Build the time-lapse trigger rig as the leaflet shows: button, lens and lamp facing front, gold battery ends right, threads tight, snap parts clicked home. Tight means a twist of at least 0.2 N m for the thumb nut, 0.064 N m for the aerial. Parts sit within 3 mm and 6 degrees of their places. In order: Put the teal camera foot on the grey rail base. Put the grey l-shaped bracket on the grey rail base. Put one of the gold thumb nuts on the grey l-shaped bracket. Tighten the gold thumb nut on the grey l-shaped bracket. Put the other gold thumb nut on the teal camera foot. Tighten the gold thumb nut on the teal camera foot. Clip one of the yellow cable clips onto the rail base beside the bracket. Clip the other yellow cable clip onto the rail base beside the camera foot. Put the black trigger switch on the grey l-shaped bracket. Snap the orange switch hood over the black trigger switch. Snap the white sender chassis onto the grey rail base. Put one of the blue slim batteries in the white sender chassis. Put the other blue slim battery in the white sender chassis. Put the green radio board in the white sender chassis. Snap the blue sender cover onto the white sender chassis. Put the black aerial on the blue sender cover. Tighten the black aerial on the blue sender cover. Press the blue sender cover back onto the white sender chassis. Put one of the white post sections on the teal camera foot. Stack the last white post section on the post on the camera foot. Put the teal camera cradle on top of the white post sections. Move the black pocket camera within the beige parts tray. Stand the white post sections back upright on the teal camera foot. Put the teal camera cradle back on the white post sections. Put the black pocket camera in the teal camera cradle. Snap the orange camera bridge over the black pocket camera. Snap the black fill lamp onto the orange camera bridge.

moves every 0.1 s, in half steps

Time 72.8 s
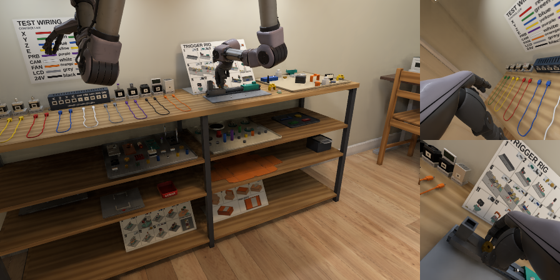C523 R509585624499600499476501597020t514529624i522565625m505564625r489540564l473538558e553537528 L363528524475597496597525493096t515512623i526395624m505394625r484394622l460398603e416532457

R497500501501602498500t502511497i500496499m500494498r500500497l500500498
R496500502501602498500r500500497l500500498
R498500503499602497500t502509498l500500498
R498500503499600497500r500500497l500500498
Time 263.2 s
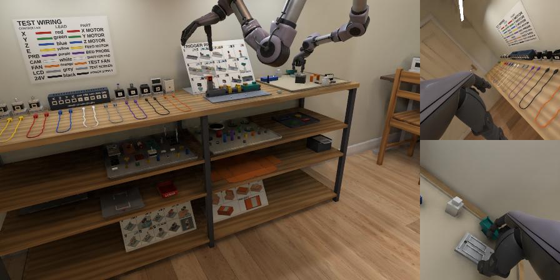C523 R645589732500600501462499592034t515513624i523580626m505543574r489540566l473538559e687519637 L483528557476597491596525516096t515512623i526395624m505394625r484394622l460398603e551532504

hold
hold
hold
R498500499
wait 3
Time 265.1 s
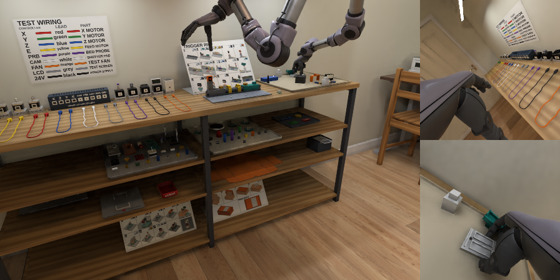C523 R644596731499600500474500596027t514517624i523575626m505543574r489540566l473538559e681522636 L483528557476597491596525516096t515512623i526395624m505394625r484394622l460398603e551532504

R501498498m500500499
R500482496t501510499i499490498m500500497r500500498l500500498
R498462492t502517497i499485496r500500497
R487450475i499485496m500500497l500500497
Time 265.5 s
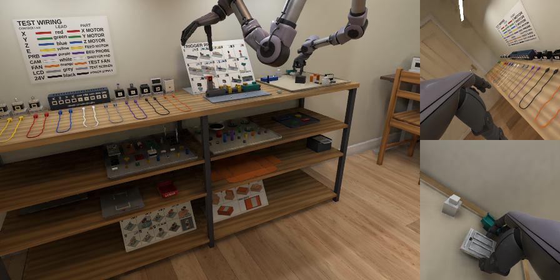C523 R644590730500600501474499596025t514518624i523573625m505543572r489540564l473538558e684522635 L483528557476597491596525516096t515512623i526395624m505394625r484394622l460398603e551532504

R474448452498502499500t502519496i499483496m500500497r500500497
R462448430m500500497r500500497l500500498
R454444420500504500500t503518497m500500497l500500498
R453446417m500500497r500500497l500500498
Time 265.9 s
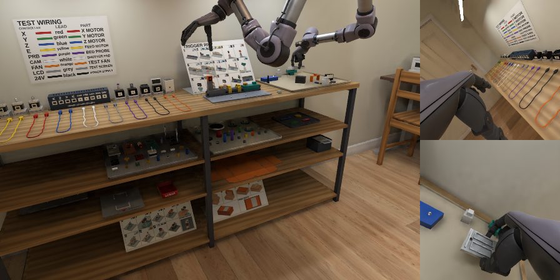C523 R636579715500600501476499597025t513519624i523573625m505543568r489540561l473538555e693521629 L483528557476597491596525516096t515512623i526395624m505394625r484394622l460398603e551532504

R457450422497502501500
R466460438497502501500m500500497r500501497l500501498
R476472456
R488486478
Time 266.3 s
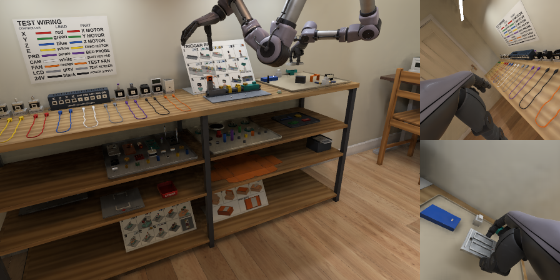C523 R629571703500600501477499597025t513519624i523573625m505543565r488541557l473539553e695523623 L483528557476597491596525516096t515512623i526395624m505394625r484394622l460398603e551532504

R494494494m500501498r500501498l500501498
hold
R500500500
B500501500
B500505500
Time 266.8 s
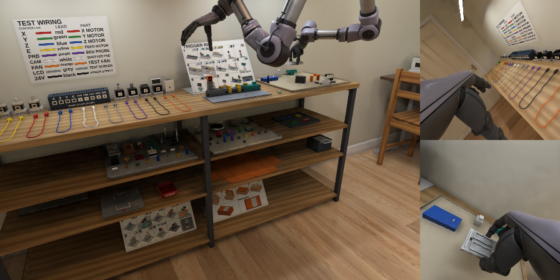C523 R629571703500600500477500597025t513519624i523573625m505544563r488542556l472540551e695523622 L483528557476597491596525516096t515512623i526395624m505394625r484394622l460398603e551532503

B501512500
B502521500
B502530500
B502539500
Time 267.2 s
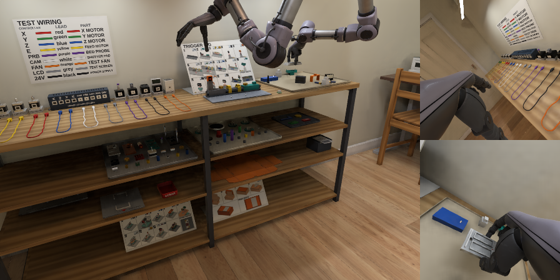C523 R623571697500600500477500597025t513519624i523573625m505544563r488542556l472540551e689523617 L478528552476597491596525516096t515512623i526395624m505394625r484394622l460398603e545532498

B503546500
B504553500
B504559500
B504562500
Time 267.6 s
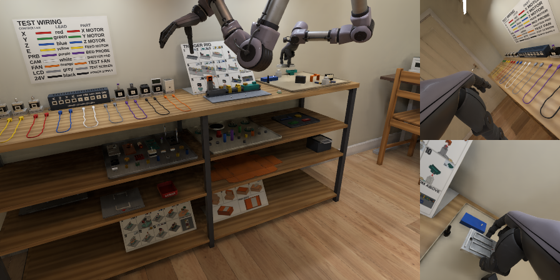C523 R608571682500600500477500597025t513519624i523573625m505544563r488542556l472540551e674523601 L462528536476597490596525516096t515512623i526395624m505394625r484394622l460398603e530532482

B504568500
B505569500
B505571500
B505571500
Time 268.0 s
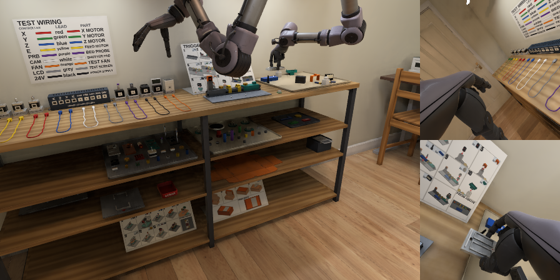C523 R587571661500600500477500597025t513519624i523573625m505544563r488542556l472540551e653523580 L442528515476597491596525516096t515512623i526395624m505394625r484394622l460398603e509532461

B504571500
B504570500
B504567500
B504561500
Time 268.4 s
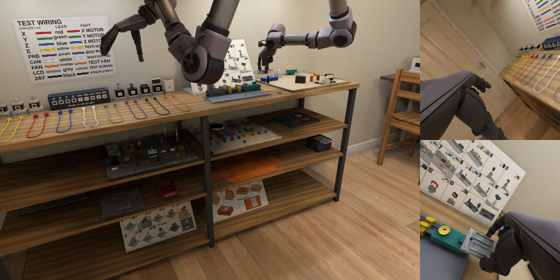C523 R566571639500600500477500597025t513519624i523573625m505544563r488542556l472540551e633523559 L421528494476597490596525515096t515512623i526395624m505394625r484394622l460398603e488532440

B504556500
B504550500
B503544500
B502535500
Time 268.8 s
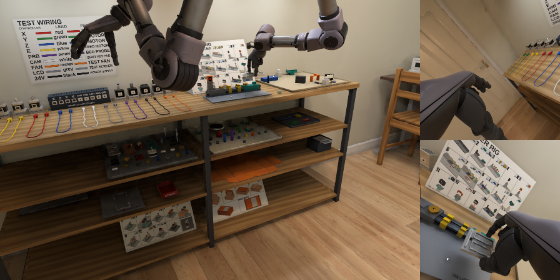C523 R551571624500600500477500597025t513519624i523573625m505544563r488542556l472540551e617523543 L405528478476597490596525515096t515512623i526395624m505394625r484394622l460398603e473532425

Rt504518497m500501500r500501500l500501500 B502527500
B501518500
B501510500
hold
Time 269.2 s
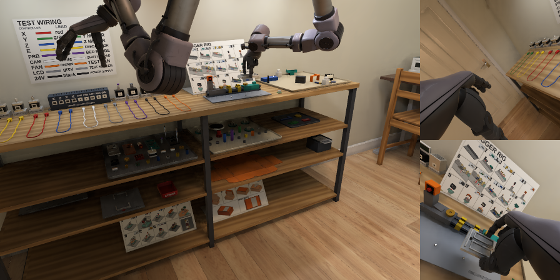C523 R545571618500600500477500597026t514519624i523573625m505545563r488543556l472540551e611523537 L399528472476597491596525515096t515512623i526395624m505394625r484394622l460398603e467532418

hold
hold
hold
hold
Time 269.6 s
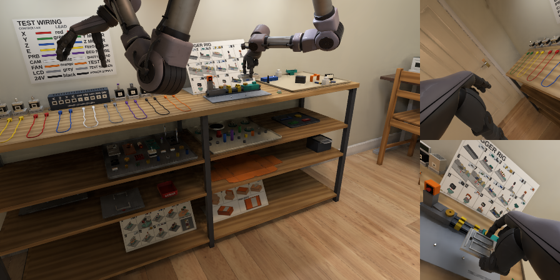C523 R545571618500600500477500597026t514519624i523573625m505545563r488543556l472541551e611523537 L399528472476597491596525515096t515512623i526395624m505394625r484394622l460398603e467532419

R489512495
R479528489
R463548481500502500500
R455560478
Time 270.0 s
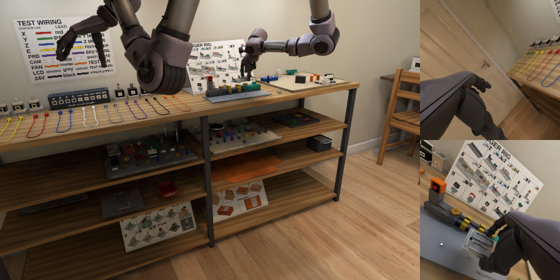C523 R541577616500600500478500597026t514519624i523573625m505545563r488543556l472541551e604528533 L399528472476597491596525516096t515512623i526395624m505394625r484394622l460398603e467532419

R450564475
R455558478
R469550485
R485538493
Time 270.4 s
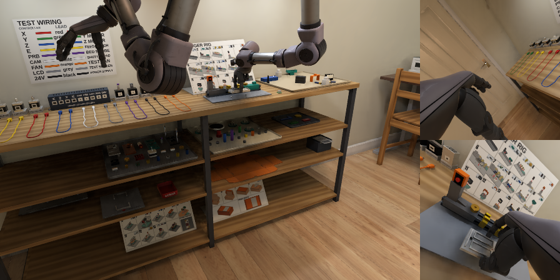C523 R532589611500600500478500598026t514519624i523573625m505545563r488543556l472541551e590535525 L399528472476597490596525516096t515512623i526395624m505394625r484394622l460398603e467532419

R498520499
hold
hold
hold
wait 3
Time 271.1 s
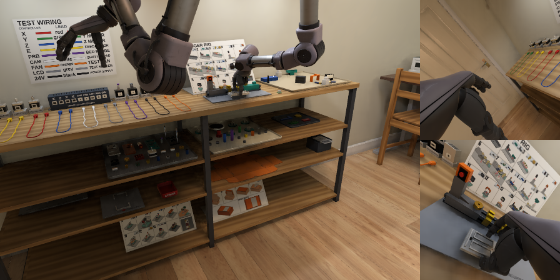C523 R531592611500600500478500598026t514519624i523573625m505545563r488543556l472541551e589535524 L399528472476597491596525516096t515512623i526395624m505394625r484394622l460398603e467532418

R502500501
hold
hold
hold
R498502499502502497500
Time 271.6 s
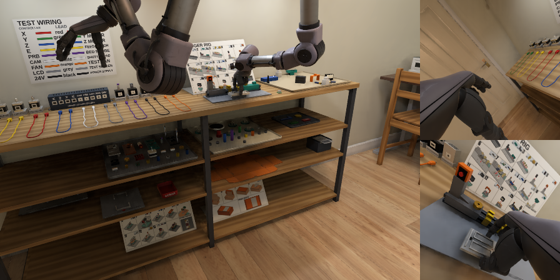C523 R532592611500600500478500598026t514519624i523573625m505545563r488543556l472541551e589535524 L399528472476597491596525515096t515512623i526395624m505394625r484394622l460398603e467532418

R497504498505502496500
R497506498
R500506500
R502506501
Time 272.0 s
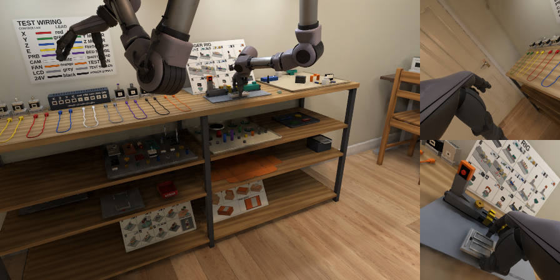C523 R531593611502600502479498598026t514519624i523573625m505545563r488543556l472541551e587536523 L399528472476597491596525515096t515512623i526395624m505394625r484394622l460398603e467532418

R500506500
R500504500
hold
hold
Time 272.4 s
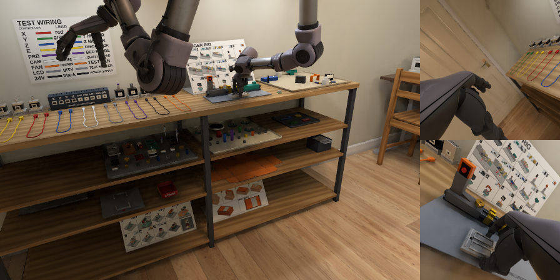C523 R531594611502600502479498598026t514519624i523573625m505545563r488543556l472541551e587536523 L399528472476597491596525515096t515512623i526395624m505394625r484394622l460398603e467532418

R500506500
R500512500
R498510499
R500508500
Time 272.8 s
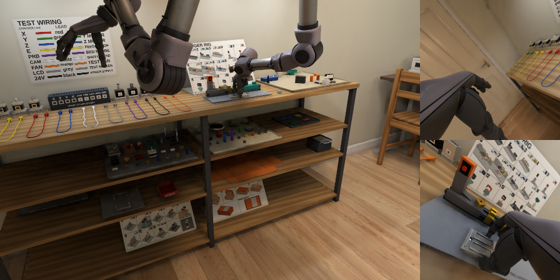C523 R531595611502600502479498598026t514518624i523573625m505545563r488543556l472541551e587536523 L399528472476597491596525515096t515512623i526395624m505394625r484394622l460398603e467532418

R500510500
hold
R501504498
R501500498
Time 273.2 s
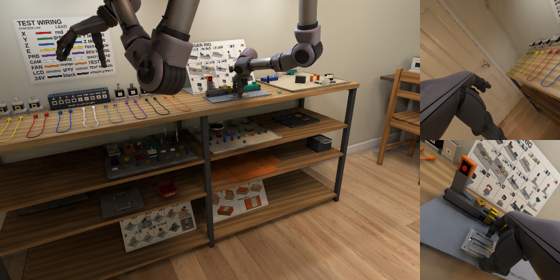C523 R531595611502600501479499598026t514518624i523572625m505545563r488543556l472541551e586536523 L399528472476597491596525516096t515512623i526395624m505394625r484394622l460398603e467532418

R501498498
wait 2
R500500500t502514497i499487497
R500502500t501505499i500496499
Rt500499500i500501500
hold
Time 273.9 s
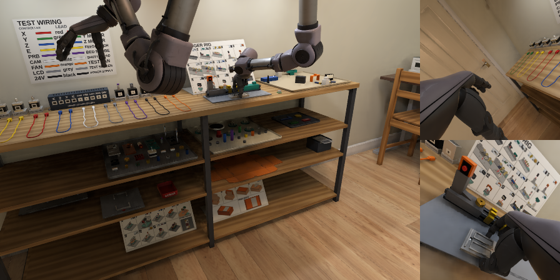C523 R531595611502600502479498598028t514517624i523574626m505545563r488543556l472541551e587536523 L399528472476597491596525516096t515512623i526395624m505394625r484394622l460398603e467532418

Rt500499500
R500498500t500499500i500501500
R500484500t500497500i500503500
R501464498t501495500i501506500m500499503r500499503l500499502
R510446499t501497500i500504500m500500506r500498506l501498505
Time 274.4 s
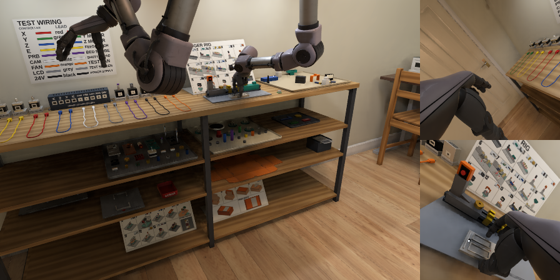C523 R531591611502600502479498598033t514514624i523578626m505545564r488543556l472540551e588536523 L399528472476597491596525515096t515512623i526395624m505394625r484394622l460398603e467532418

R520438499497498501500t501499500m500500506r500497507l501498506
R524450499496498502500m500500506r500498506l500498505
R523466498496498502500t500501500m500499505r500499504l500499503
R514482497m500499504r500500503l500500502
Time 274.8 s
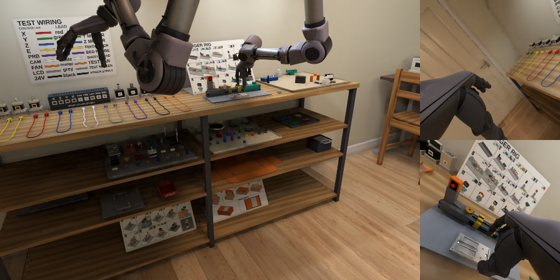C523 R536581610500600500478500597034t515513624i523580626m505544572r489540564l473538558e597533526 L399528472476597491596525515096t515512623i526395624m505394625r484394622l460398603e466532418

hold
R500500500l500500501
Rm500500501
hold
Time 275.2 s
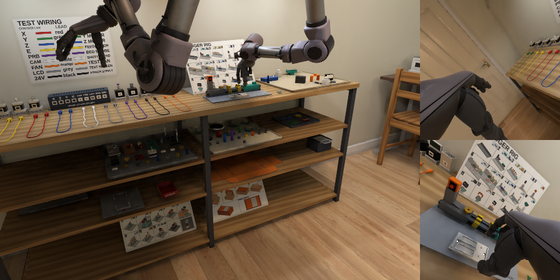C523 R536580610500600500477500597034t515513624i523580626m505544574r489540566l473538559e598532526 L399528472476597491596525516096t515512623i526395624m505394625r484394622l460398603e467532418

hold
B499498500
B497492500
B493485500
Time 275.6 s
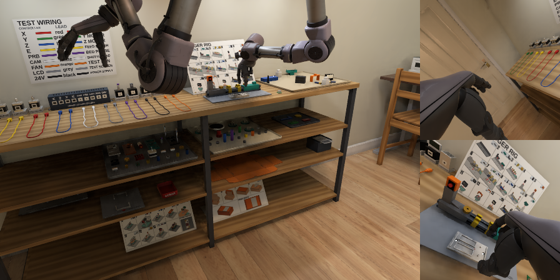C523 R538580611500600500477500597034t515513624i523580626m505544574r489540566l473538559e599532527 L401528473476597491596525515096t515512623i526395624m505394625r484394622l460398603e468532419

B489477500
B485469500
B482461500
B479455500
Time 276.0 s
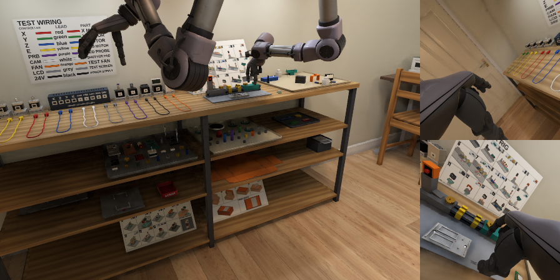C523 R552580617500600500477500597034t515513624i523580626m505544574r489540566l473538559e612532532 L415528479476597491596525515096t515512623i526395624m505394625r484394622l460398603e480532425

B476450500
B474446500
B473442500
B472438500
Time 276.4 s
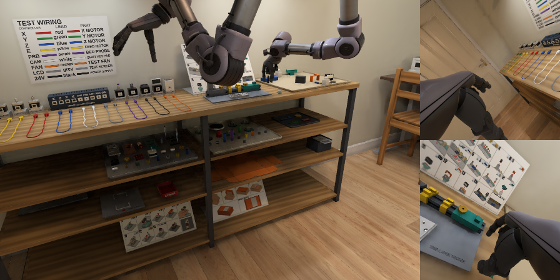C523 R576580628500600500477500597034t515513624i523580626m505544574r489540566l473538559e635532543 L439528490476597491596525515096t515512623i526395624m505394625r484394622l460398603e503532435

B470435499
B469435499
B469435500
B470437500
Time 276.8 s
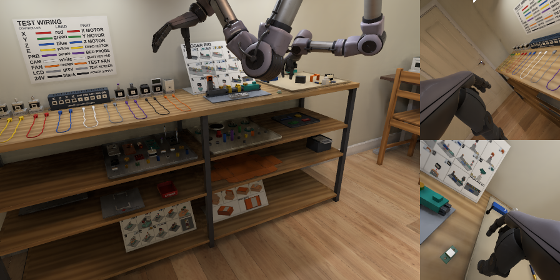C523 R602580639500600500478500597034t515513624i523580626m505544574r489540566l473538559e663532555 L464528501476597491596525515096t515512623i526395624m505394625r484394622l460398603e531532447

B472439500
B473442500
B475445500
B477450500
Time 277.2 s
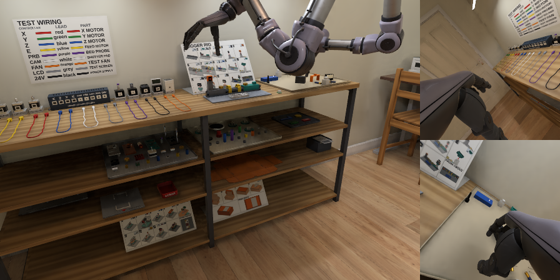C523 R630580652500600500478500597034t515513624i523580626m505544574r489540566l473538559e688532566 L492528514476597491596525515096t515512623i526395624m505394625r484394622l460398603e556532459

B479456500
B482463500
B486470500
B490477500
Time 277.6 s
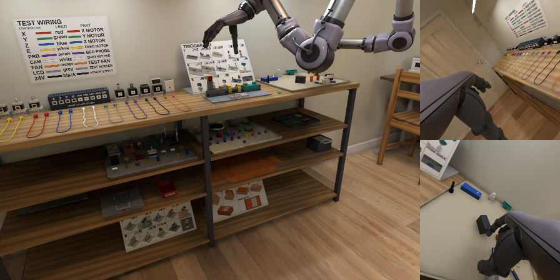C523 R645580659500600500478500597034t515513624i523580626m505544574r489540566l473538559e705532574 L508528521476597491596525515096t515512623i526395624m505394625r484394622l460398603e573532466

B494486500
B497494500
hold
hold
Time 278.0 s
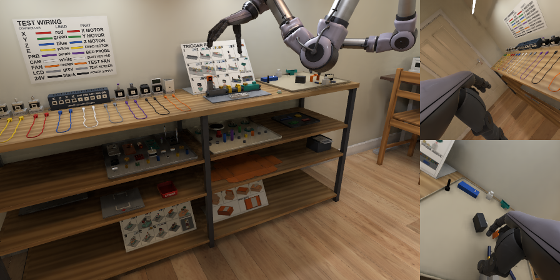C523 R647580660500600500478500597034t515513624i523580626m505544574r489540566l473538559e709532576 L510528522476597491596525515096t515512623i526395624m505394625r484394622l460398603e577532468

hold
hold
R518500495500498500500t500501500i500499500
R538500489
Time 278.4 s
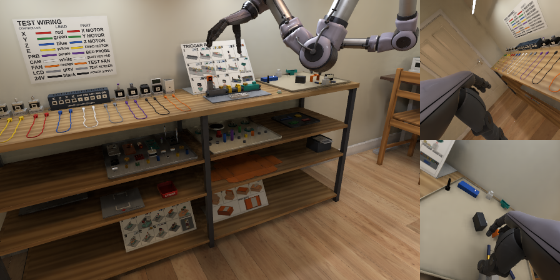C523 R650580659500600500477500597033t515514624i523579626m505544574r489540566l473538559e711532576 L510528522476597491596525515096t515512623i526395624m505394625r484394622l460398603e577532468

R559500483500496500500t500509499i499491499m500500499r500500499l500500499
R567500481500494500500t500501500i500499500m500499500r500500501l500500501
R553504484t501503500i500497500m500499500r500500501l500500501
R535510490t500498500i500502500m500500501
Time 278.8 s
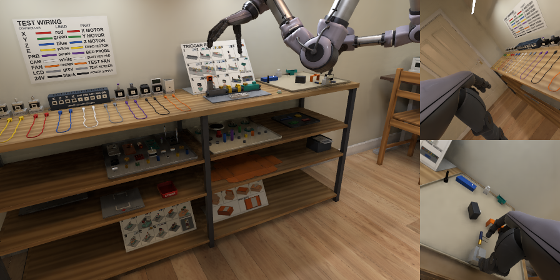C523 R661580656500600500474500597027t515517624i523575626m505543574r489540567l473538560e727524576 L510528522476597491596525515096t515512623i526395624m505394625r484394622l460398603e577532468

R513510494499498502500t500499500m500501500
Ri500501500l500500499
R502500501r500500499
hold
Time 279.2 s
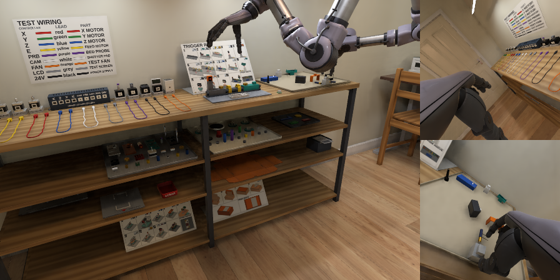C523 R663581655500600500473500596029t515516624i523576625m505544574r489540566l473538559e729522576 L510528522476597491596525515096t515512623i526395624m505394625r484394622l460398603e577532468

R500502500
R499516502500502500500
R498530503
R498538503
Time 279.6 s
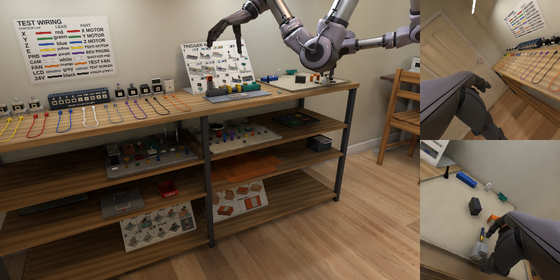C523 R662586656500600500474500597029t515516624i523576625m505544574r489540566l473538559e727524575 L510528522476597491596525515096t515512623i526395624m505394625r484394622l460398603e577532468

R499540502
R500536500
R499526497
R500514500
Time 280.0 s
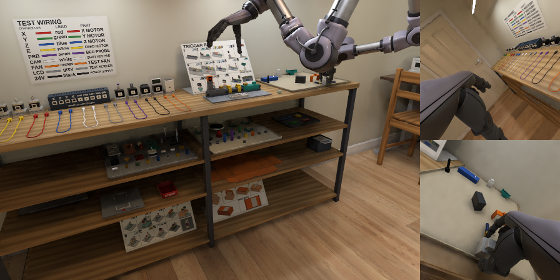C523 R662592656500600500474500597029t515516624i523576625m505544574r489540566l473538559e723527573 L510528522476597491596525515096t515512623i526395624m505394625r484394622l460398603e577532468

hold
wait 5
R498500499
hold
hold
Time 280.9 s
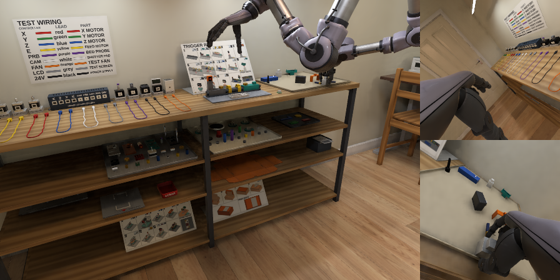C523 R662592656500600500474500597029t515516624i523576625m505544574r489540566l473538559e722527572 L510528522476597491596525515096t515512623i526395624m505394625r484394622l460398603e577532468

hold
R500500500500498500500t500502500i500499500
R500500500500496500500t500505500i500495500
R502500501500496500500t500508500i499492500
Rt500510500i499490500
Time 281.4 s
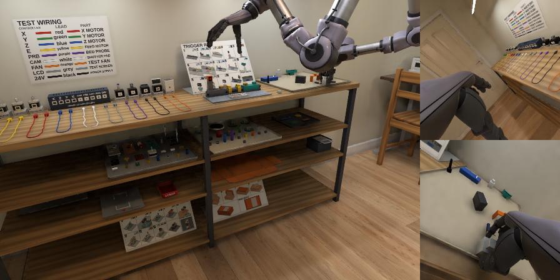C523 R662592656500600500472500596024t515519624i523573626m505544574r489540566l473538559e723527573 L510528522476597491596525515096t515512623i526395624m505394625r484394622l460398603e577532468

Rt500510500i499489500
Rt500509500i500495500
Rt501501500i500497499
R499498497t501508497i499490496m500500497r500500498l500500498
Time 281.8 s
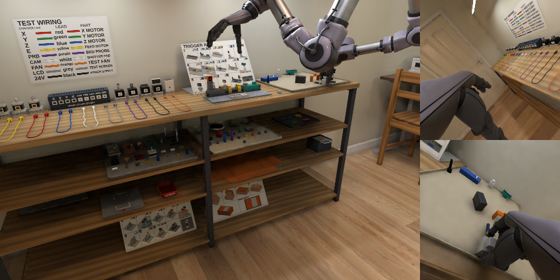C523 R662592656500600500472500596014t515526625i522567626m505544574r489540566l473538559e723527573 L510528522476597491596525515096t515512623i526395624m505394625r484394622l460398603e577532468

R493488496t502514495i499484494r500500497
R484478495t502516495i499484495m500500497r500500497l500500497
R466482490t503517495i499484495m500500497r500500497
R452492483t503517496m500500497r500500497l500500498
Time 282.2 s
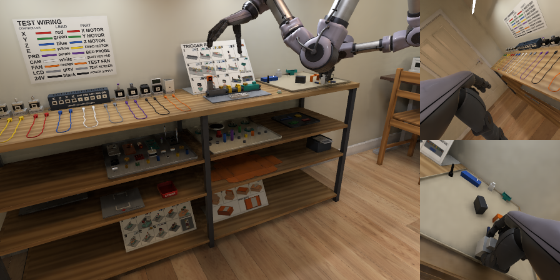C523 R659589654500600500472500596013t514526624i522565625m505544570r489540562l473538556e721528572 L510528522476597491596525515096t515512623i526395624m505394625r484394622l460398603e577532468

R453504481m500500497r500500497l500500498
R465510487t503516496m500500497r500501497l500500498
R484516495
R494516498m500500497r500501498l500501498
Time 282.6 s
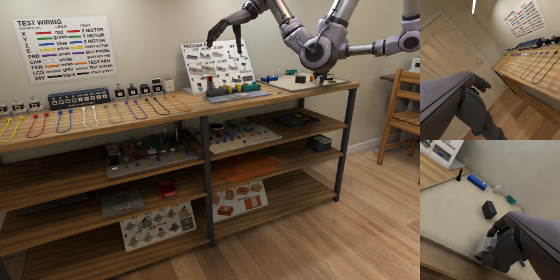C523 R651591652500600500472500596013t514527624i522565625m505544567r488541558l473538554e713532568 L510528522476597491596525515096t515512623i526395624m505394625r484394622l460398603e577532468

R498512499
Rt504516496m500500497r500501498l500501498
hold
hold
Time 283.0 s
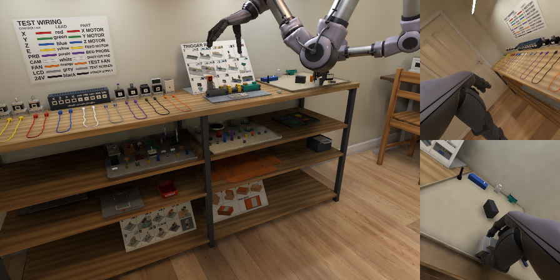C523 R651593651500600500472500596013t514526624i522565625m505544563r488542556l473539552e712533567 L510528522476597491596525515096t515512623i526395624m505394625r484394622l460398603e577532468

Rt501508498i499492498
Rt499500500i500499500m500500501r500500501l500500501
Ri500501500
Rt500499500
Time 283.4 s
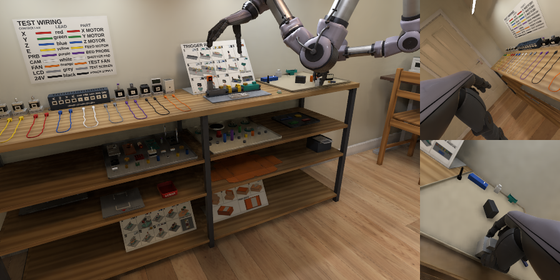C523 R651592651500600500472500596015t514525624i522566626m505544564r488542557l473539552e712533567 L510528522476597491596525515096t515512623i526395624m505394625r484394622l460398603e577532468

Ri500501500
Rt500499500
Rt501495500i501505500m500500501r500499500
Rt501492500i501508500m500499505r500498504l500499503
Rt501489500i501511500m500500506r500499505l500499505
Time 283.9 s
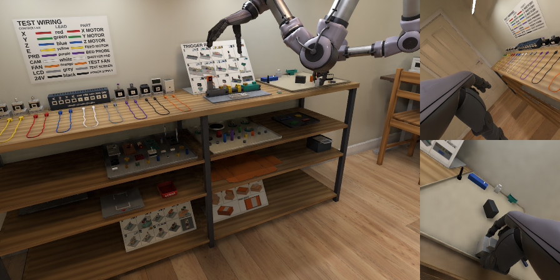C523 R651592651500600500472500596023t514520624i523572626m505544566r488541558l473538553e712533567 L510528522476597491596525515096t515512623i526395624m505394625r484394622l460398603e577532468

R500498500i501509500m500500506r500499506l500499505
Rm500500505r500500505l500500504
Rm500500504
Rr500500502
